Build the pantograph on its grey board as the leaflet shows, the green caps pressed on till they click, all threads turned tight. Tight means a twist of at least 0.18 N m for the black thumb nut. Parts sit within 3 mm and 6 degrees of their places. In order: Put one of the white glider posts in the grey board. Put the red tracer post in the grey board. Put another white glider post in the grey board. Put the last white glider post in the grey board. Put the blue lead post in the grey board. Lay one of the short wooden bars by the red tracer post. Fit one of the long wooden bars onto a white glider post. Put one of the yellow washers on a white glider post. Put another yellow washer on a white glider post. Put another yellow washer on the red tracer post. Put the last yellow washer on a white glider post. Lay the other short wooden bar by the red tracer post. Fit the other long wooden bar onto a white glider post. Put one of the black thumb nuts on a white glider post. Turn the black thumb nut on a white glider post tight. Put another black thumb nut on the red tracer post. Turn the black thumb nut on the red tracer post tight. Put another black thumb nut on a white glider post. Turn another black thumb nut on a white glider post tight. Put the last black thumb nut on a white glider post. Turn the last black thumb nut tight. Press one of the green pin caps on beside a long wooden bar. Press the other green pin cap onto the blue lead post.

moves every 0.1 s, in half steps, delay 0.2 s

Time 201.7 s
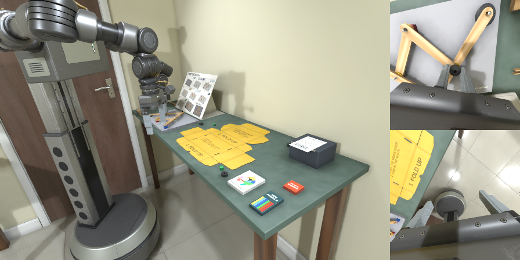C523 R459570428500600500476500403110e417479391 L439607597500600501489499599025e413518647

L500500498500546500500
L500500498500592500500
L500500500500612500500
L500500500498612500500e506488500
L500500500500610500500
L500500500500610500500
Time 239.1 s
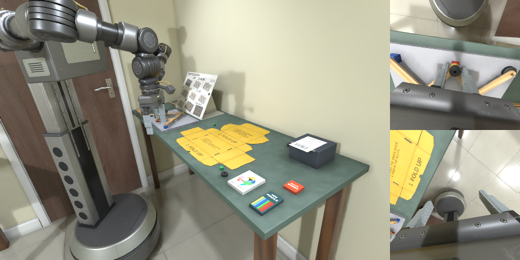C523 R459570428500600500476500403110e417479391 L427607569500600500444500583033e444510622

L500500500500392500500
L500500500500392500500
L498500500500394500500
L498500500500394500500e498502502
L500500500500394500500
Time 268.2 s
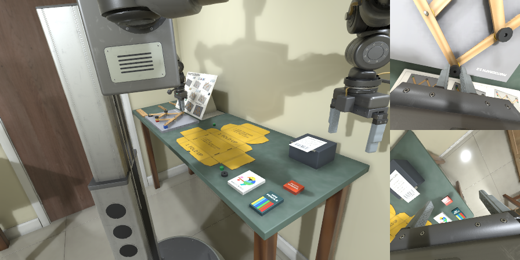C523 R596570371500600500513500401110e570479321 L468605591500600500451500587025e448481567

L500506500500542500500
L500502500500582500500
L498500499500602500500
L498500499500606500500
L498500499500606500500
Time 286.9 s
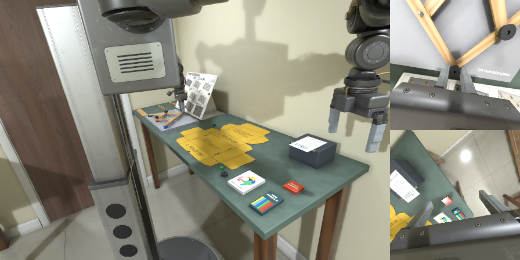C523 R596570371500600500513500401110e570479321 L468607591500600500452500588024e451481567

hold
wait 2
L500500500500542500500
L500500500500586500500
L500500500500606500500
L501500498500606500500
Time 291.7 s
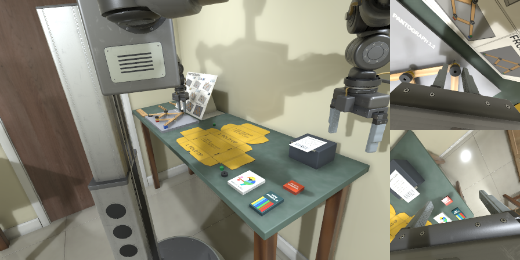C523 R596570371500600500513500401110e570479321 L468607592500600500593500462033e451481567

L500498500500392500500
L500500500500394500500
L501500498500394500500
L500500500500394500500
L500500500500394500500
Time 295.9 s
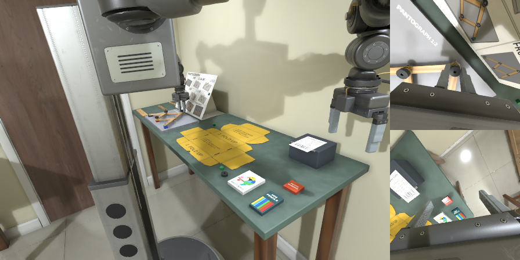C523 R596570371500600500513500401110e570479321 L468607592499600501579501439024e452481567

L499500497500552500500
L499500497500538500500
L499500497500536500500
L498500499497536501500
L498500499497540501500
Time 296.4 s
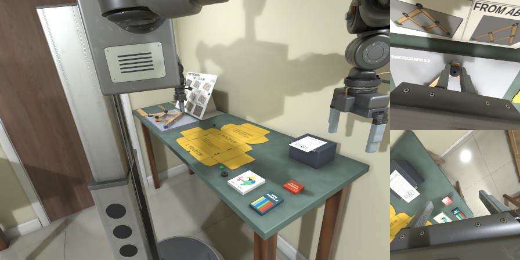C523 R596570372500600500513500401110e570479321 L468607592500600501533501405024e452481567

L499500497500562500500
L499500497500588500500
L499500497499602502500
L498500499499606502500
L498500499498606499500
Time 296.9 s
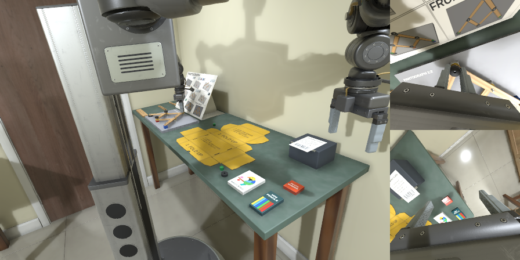C523 R596570372500600500513500401110e570479321 L468607592500600501475501403024e452481567

L498500499498602499510
L498500499500568500509
L498500499499532502500
hold
L502498501500502500500
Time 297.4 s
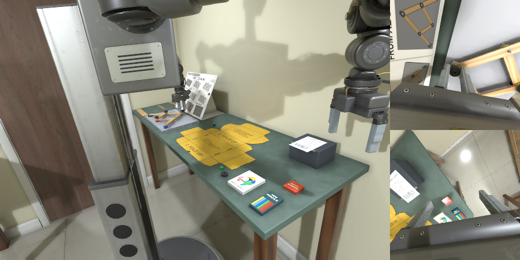C523 R596570371500600500513500401110e570479321 L468607591500600500414501450034e452481567

hold
hold
hold
hold
L500500500500456500500
L500500500500414500500
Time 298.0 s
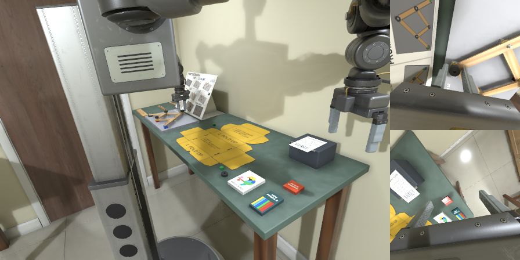C523 R596570371500600500513500401110e570479321 L468607592500600500412500452033e452481567

L500500500500396500500
L500500500500394500500
L501500498500392500500
L501500498500394500500
L500500500500396500500
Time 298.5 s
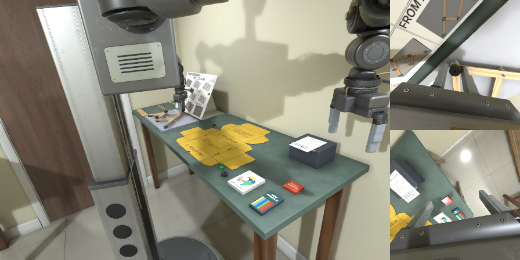C523 R596570371500600500513500401110e570479321 L468607592500600500473500404033e452481567

L500500500500394500500
L498500499500392500500
L498500499500394500500
L500498500500394500500
L500498500500394500500
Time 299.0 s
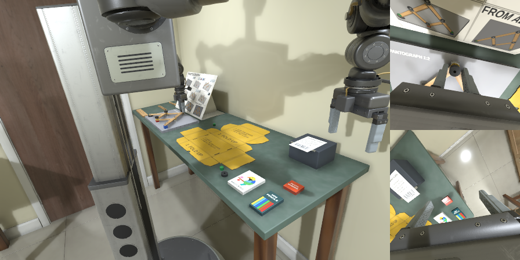C523 R596570371500600500513500401110e570479321 L468607591500600500564500423033e452481567

L500500500500392500500
L501500498500394500500
L500500500500394500500
L500498500500394500500
L500500500500394500500
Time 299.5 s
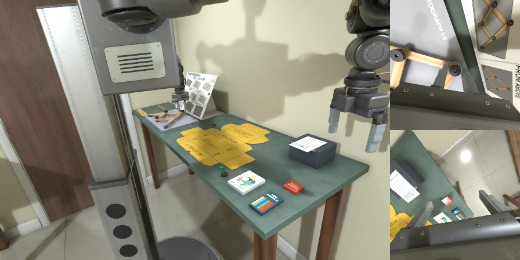C523 R596570371500600500513500401110e570479321 L468607591500600500600500509033e451481567

L500500500500394500500
L500500500500394500500
L500498500500400500467
L498500499500432500500
L499500497500468500500
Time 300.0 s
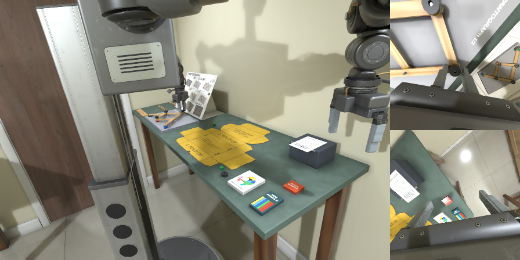C523 R596570371500600500513500401110e570479321 L468607592500600500549500587033e451481567

hold
L500500500
hold
hold
hold
hold
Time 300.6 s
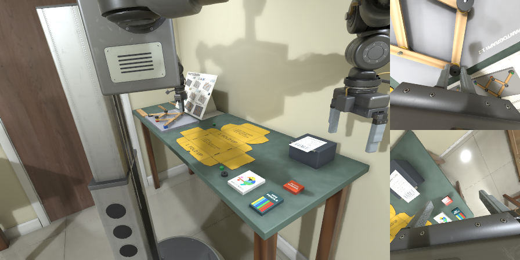C523 R596570371500600500513500401110e570479321 L468607591500600500528500596024e451481567

L500500500500538500500
L500500500500578500500
L499500497499594502500
L499500497499596502500
L499500497500596500500
L499500497498592499500
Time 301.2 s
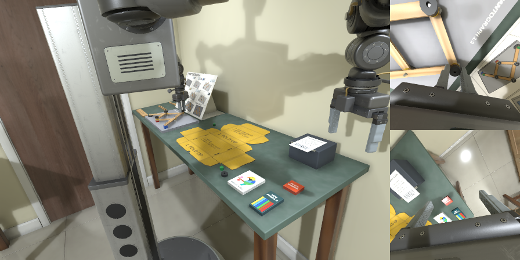C523 R596570372500600500513500401110e570479321 L468607592500600500579500562024e452481567

L498500499500570500500
L498500499500546500500
L499500497500534500500
L499500497499532502500
L499500497499532502500
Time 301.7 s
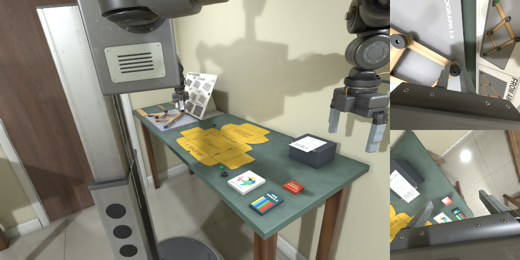C523 R596570371500600500513500401110e570479321 L468607592500600500600500508024e452481567

L498500499500536500500
L498500499500558500500
L498500499500580500500
L498500499500578500500
L498500499500568500500
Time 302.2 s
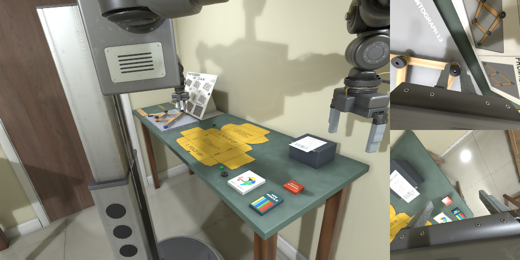C523 R596570371500600500513500401110e570479321 L468607592500600500593500462024e452481567

L498500499500560500500
L498500499500556500500
L500500500500478500500
hold
hold
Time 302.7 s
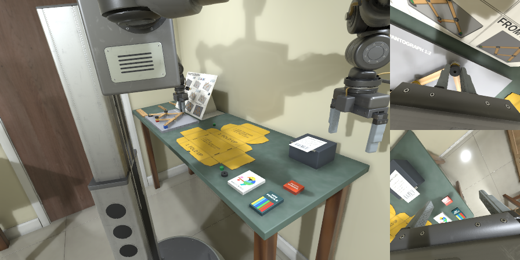C523 R596570371500600500513500401110e570479321 L468607592500600500573500432024e452481567

hold
hold
L498500499500526500500
L498500499500550500500
L498500499500560500500
L500500500500558500500
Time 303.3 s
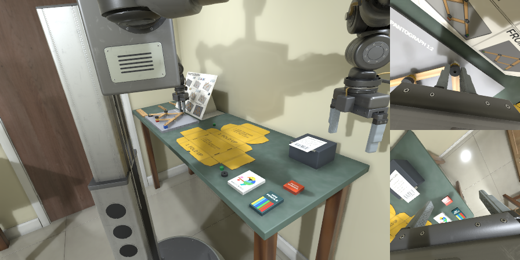C523 R596570371500600500513500401110e570479321 L468607592500600500571500430024e452481567

L500500500500538500500
hold
hold
hold
L498500499500518500500
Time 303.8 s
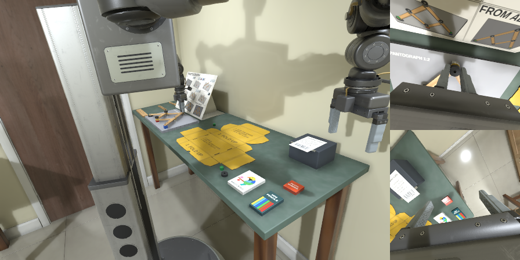C523 R596570371500600500513500401110e570479321 L468607592500600500545500411024e452481567

L498500499500536500500
L498500499500544500500
L498500499500542500500
L500500500500528500500
hold
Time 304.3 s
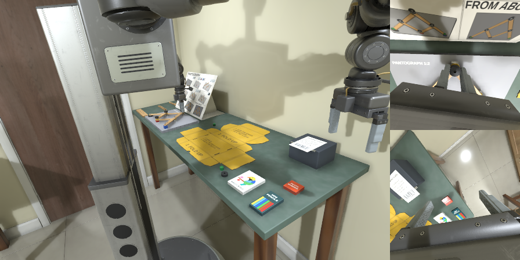C523 R596570371500600500513500401110e570479321 L468607592500600500522500403024e452481567

hold
L498500499500500500512
hold
hold
L500498500
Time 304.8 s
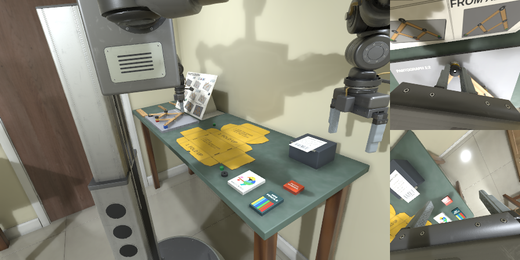C523 R596570371500600500513500401110e570479321 L468607592500600500515500401031e452481567

L500494500
L501474498
L503454495500500500504
L507450481500496500500
L512462459500490500500
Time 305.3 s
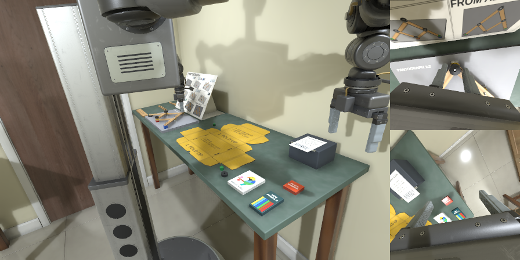C523 R596570372500600500513500401110e570479321 L468604591500600500514500401040e453476567

L521480435500482500500
L527494413500476500500
L531502400500472500500
L533502396500472500500
L534504392500470500500
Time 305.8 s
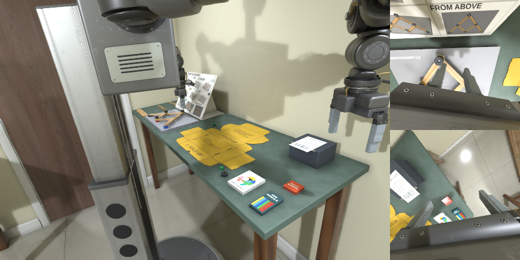C523 R596570371500600500513500401110e570479321 L473597576500600500529500404040e454468567

L532502392500470500500
L533502390498470499500
L534504392498472499500
L532504392500470500500
L532504393500470500500
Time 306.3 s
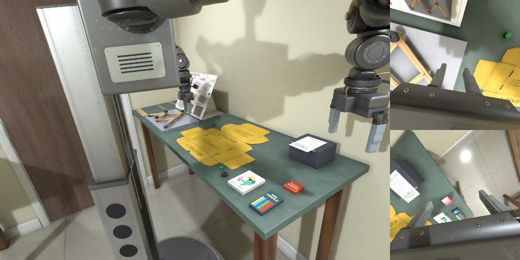C523 R596570371500600500513500401110e570479321 L482598547500600500554500416040e453478567

L532504392500470500500
L532504392499470502500
L533504390499470502500
L533504394500470500500e578622459
L529502408500474500500e600586460
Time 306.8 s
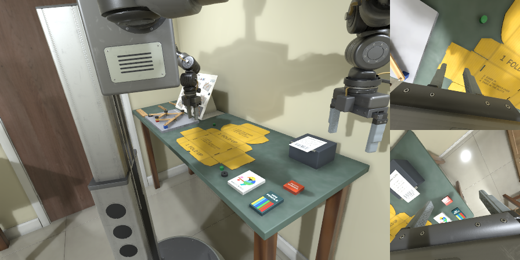C523 R596570372500600500513500401110e570479321 L490599518500600500574500433040e458508562

L525502421500478500500e615548465
L520502428499480502500e630520465
L522502424499476502500e652504453
L523502416501474503500e669504430
L524502410501470503500e673502401
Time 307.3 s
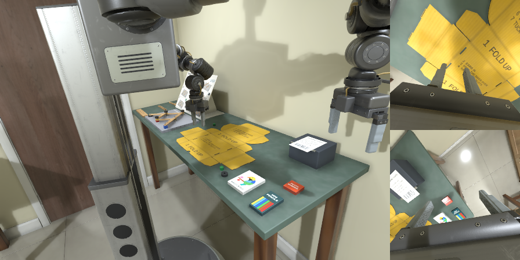C523 R596570371500600500513500401110e570479321 L498600495501600499587499451040e490521552

L525502399501466503500e674500375
L524502395502462501500e664490353
L524502390500460500500e644478340
L524502390499460502500e617464336
L522504389499462502500e595458337
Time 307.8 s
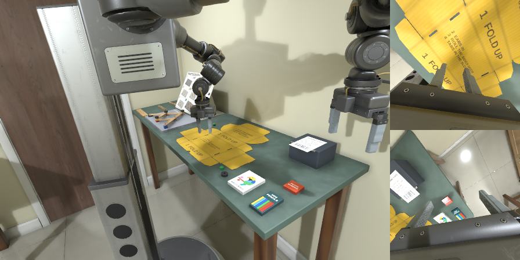C523 R596570371500600500513500401110e570479321 L505600470501600500598499478040e533519518

L524502390499462502500e571452346
L524502390500462500500e544468362
L524502390500462500500e521490387
L522504389499462502500e508502402
L523504392497462501500e501502412
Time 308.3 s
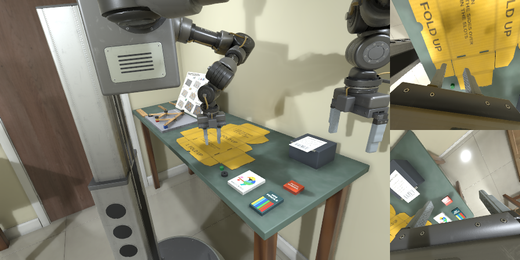C523 R596570371500600500513500401110e570479322 L511601441500600501599499514040e550511480

L525502399498464499500
L521502413500470500500
L516502432500478500500
L510500454498484499500
L505500474498490499500
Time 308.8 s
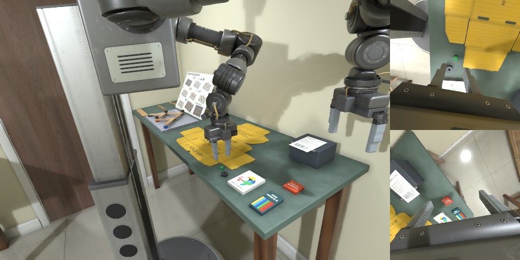C523 R596570371500600500513500401110e570479321 L517602415499600501590500544040e549511460

L502500490
hold
L500500500
hold
hold
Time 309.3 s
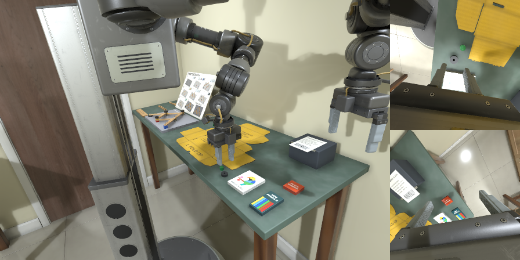C523 R596570371500600500513500401110e570479321 L519602410500600500587500549040e548512458

L495520502
L492542503
L492554503
L495552502
L498544499
L500532500
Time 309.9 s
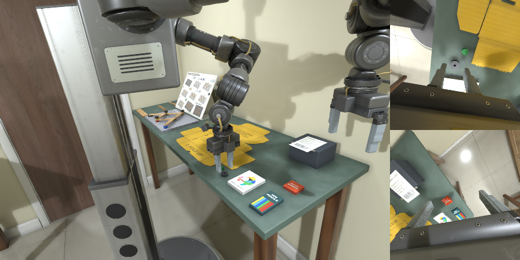C523 R596570371500600500513500401110e570479321 L517612410500600500587500549040e545519458

L500518500
L500506500
hold
L500500500500500500460
L500500500
hold
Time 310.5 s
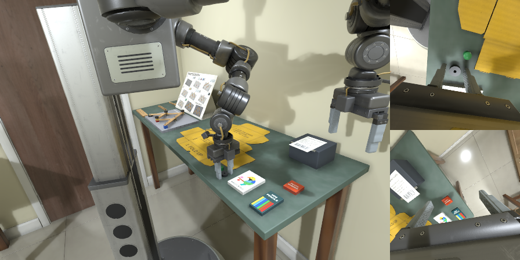C523 R596570371500600500513500401110e570479321 L517617410500600500587500549040e544522459

hold
hold
hold
L500476500e510480493
L499448502e519460493
L498418514e527442504
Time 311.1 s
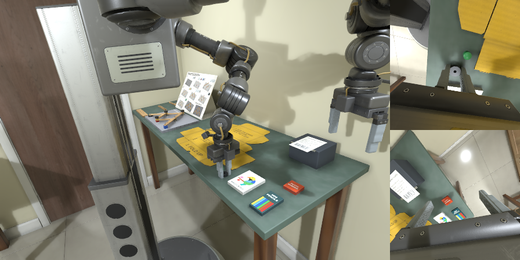C523 R596570371500600500513500401110e570479321 L517617410500600500587500549023e544521458

L497408536e535416510
L491432577e532428541
L485468614e519464584
L483494633e505492613
L484504636
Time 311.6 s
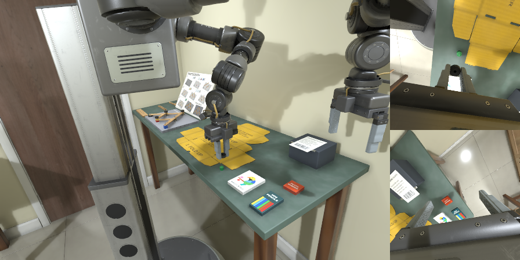C523 R596570371500600500513500401110e570479321 L516598421500600500587500549023e552506467

L484506636
L481506632e463514657
L480504629
L477504630501498498500
L473504622500486500500
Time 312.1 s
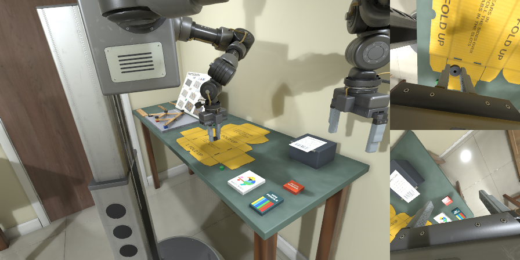C523 R596570371500600500513500401110e570479321 L511599456500600500587500549023e544507506

L466506608500470500500
L459504598500450500500e382498633
L454502595502434501500e359500629
L448502597502426501500
L445502600501426498500
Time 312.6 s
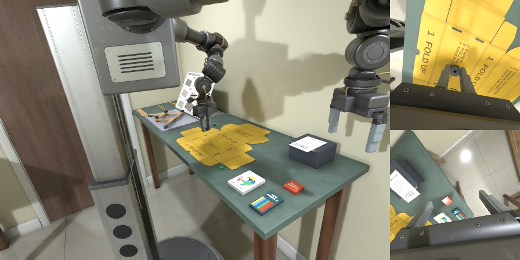C523 R596570372500600500513500401110e570479321 L503600486500600500571500571023e515506545

L442502601501426498500
L443502599500426500500
L443502599500424500500
L443502599500424500500
L443502599501426498500
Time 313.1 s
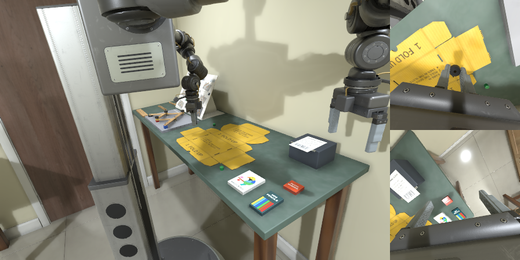C523 R596570372500600500513500401110e570479321 L488601512499600500510500600023e472495565

L445502600501428498500
L445502600500426500500
L444502598500426500500
L443502599500426500500e432462491
L444502598500428500500e443470489
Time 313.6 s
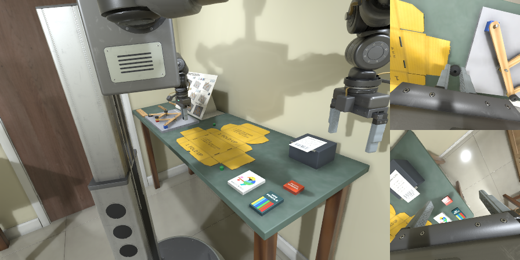C523 R596570371500600500513500401110e570479321 L473601539500600500444500583023e445480566

L451502587500434500500e454480490
L456502577500442500500e473484492
L469502554502460501500e486490496
L480500535502474501500e488496497
L491500520501484498500e490498498
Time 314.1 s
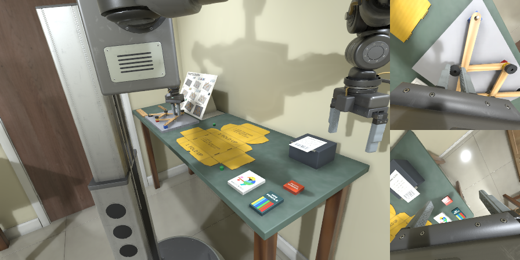C523 R596570371500600500513500401110e570479321 L460602562500600499407500537023e435475564

L493500515500490500500
hold
hold
L500500500500500500500
hold
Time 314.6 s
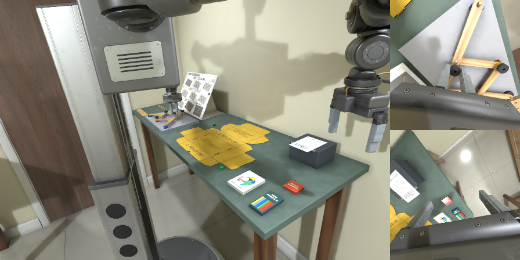C523 R596570371500600500513500401110e570479322 L458602566500600500404500527023e434475563

L499500497
L498502495
L499504493
L497504492
L497506492
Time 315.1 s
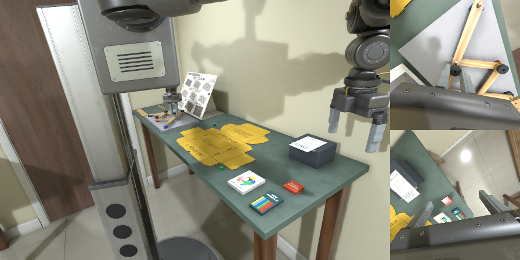C523 R596570371500600500513500401110e570479322 L458603565500600500404500527023e434475564

L497506492
L499506493
L500506496
L499508497
L500510500
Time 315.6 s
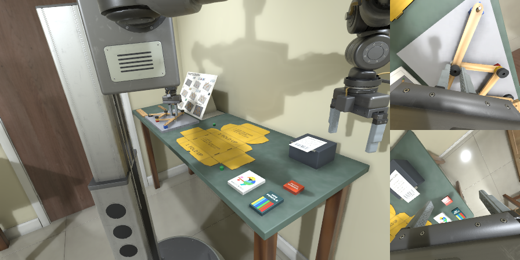C523 R596570371500600500513500401110e570479322 L457604564500600500404500527023e435476564

L500510500500508500500
L500506500500544500500
L500502500500584500500
L501500498500602500500
L501500498500606500500
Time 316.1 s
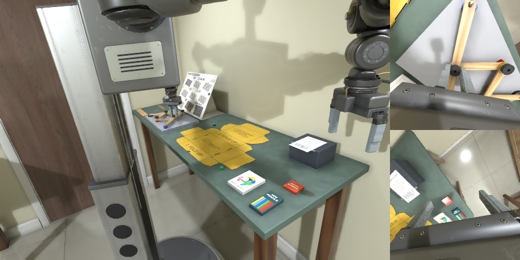C523 R596570372500600500513500401110e570479322 L457606564500600500417500555023e438477565

L501500498500608500500
L501500498500608500500
L501500498500608500500
L501500498498610499500
L501500498498608499500
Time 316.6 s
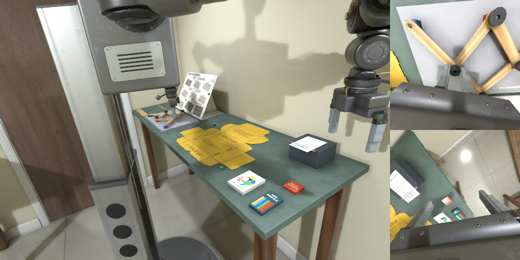C523 R596570372500600500513500401110e570479322 L457606564500600501499499600023e440476565

L501500498500606500500
L501500498500606500500
L500500500500608500500
L500500500500608500500
L500500500500606500500
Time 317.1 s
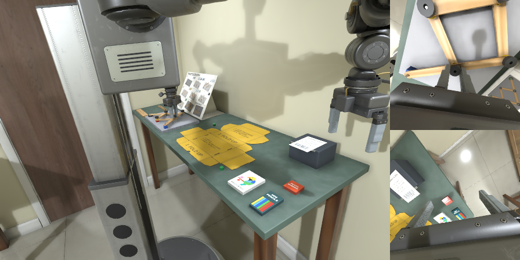C523 R596570372500600500513500401110e570479322 L457606564500600500583500555023e441476565

L500500500500608500500e496502500
L501500498500608500500
L501500498500608500500
L500500500498606499500
L502500501498606499500
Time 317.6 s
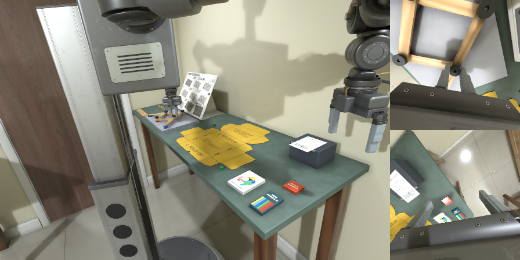C523 R596570372500600500513500401110e570479321 L457606564500600501592501461023e441476565

L503500499500608500500
L503500499500610500500
L501500498498608499500
L501500498499606497500
L501500498501608498500
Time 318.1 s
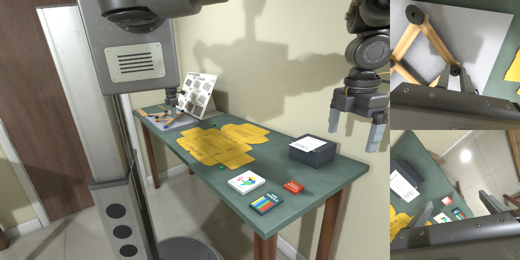C523 R596570372500600500513500401110e570479321 L457606564499600500519500402023e443475566

L503500499500608500500
L503500499498608499500e497504501
L501500498498608499500
L501500498500600500510
L501500498500568500500
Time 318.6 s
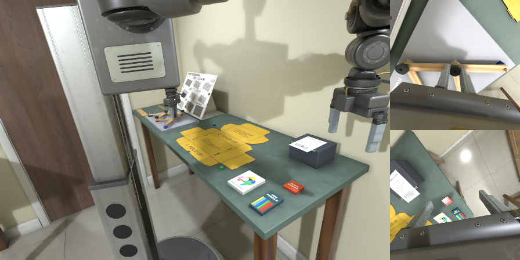C523 R596570372500600500513500401110e570479322 L457606564500600500429500430023e443475566

L501500498500532500500
L500500500500510500500
hold
hold
hold
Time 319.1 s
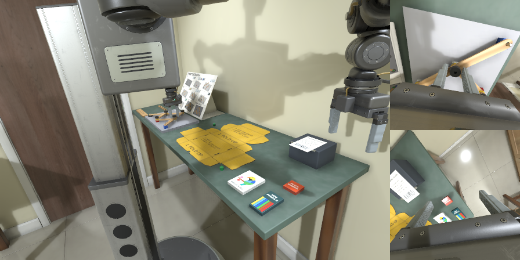C523 R596570371500600500513500401110e570479321 L457607564500600500410500456033e443475566

hold
L498500499500458500500
L498500499500414500500
L500498500500396500500
L500498500500394500500
L500500500500392500500
